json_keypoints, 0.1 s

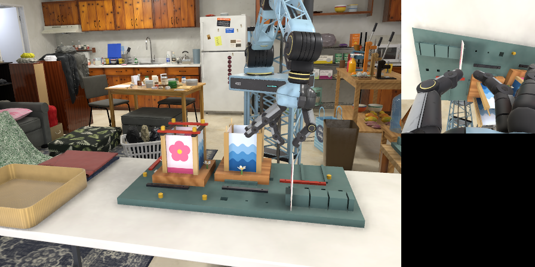R 730 530 234, 5 -9 -99, 54 -83 10, 22, tips 0 -24 176, 30 125 157, 0 21 178, -30 125 157. Base. Camera 1642 989 542, -71 -64 -27, -66 75 -3
{"arm": {"points": [724.7, 541.1, 353.7, 719.2, 547.3, 232.2, 741.8, 512.6, 236.5], "thumb": [0.0, -23.6, 175.7], "index": [30.3, 124.8, 156.9], "middle": [0.0, 21.3, 178.1], "ring": [-30.3, 124.7, 157.0]}, "base": [0.0, 0.0, 0.000]}

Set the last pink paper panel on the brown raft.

{"arm": {"points": [721.7, 553.7, 342.3, 717.6, 561.3, 220.9, 737.5, 525.0, 225.0], "thumb": [0.0, -23.8, 175.7], "index": [30.3, 124.2, 156.8], "middle": [0.0, 21.2, 178.1], "ring": [-30.3, 124.1, 156.8]}, "base": [0.1, 0.0, 0.000]}
